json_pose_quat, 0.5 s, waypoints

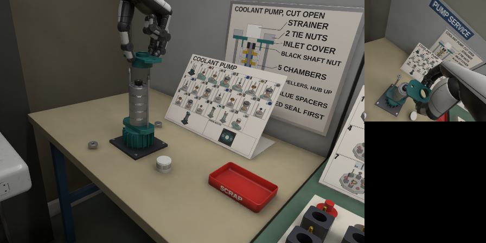R 505 -134 323, 0 -1 -100, 100 -2 0, 54, tips 21 28 176, 34 103 178, 9 104 178, -14 60 80, -31 59 73. Base. Camera 46 -711 457, 68 61 -41, 69 -72 7
{"arm": {"position": [0.505, -0.134, 0.323], "rotation": [0.004, 0.714, 0.700, -0.006], "gripper": 0.054, "thumb": [0.021, 0.028, 0.176], "index": [0.034, 0.103, 0.178], "middle": [0.009, 0.104, 0.178], "ring": [-0.014, 0.060, 0.080], "little": [-0.031, 0.059, 0.073]}, "base": [0.000, 0.000, 0.000]}

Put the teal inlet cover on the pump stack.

{"arm": {"position": [0.532, -0.080, 0.284], "rotation": [0.002, 0.710, 0.704, 0.001], "gripper": 0.039, "thumb": [0.024, 0.058, 0.169], "index": [0.032, 0.088, 0.175], "middle": [0.008, 0.089, 0.174], "ring": [-0.015, 0.061, 0.080], "little": [-0.030, 0.059, 0.072]}}
